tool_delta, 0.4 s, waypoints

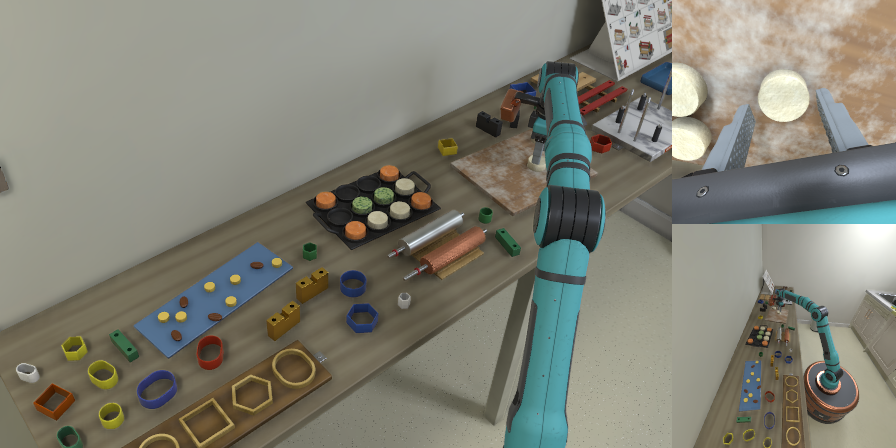R 551 1120 1526, 0 100 0, -48 0 -88, 57. Camera 1181, 0 67 74, 100 0 0

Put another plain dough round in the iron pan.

R500499521
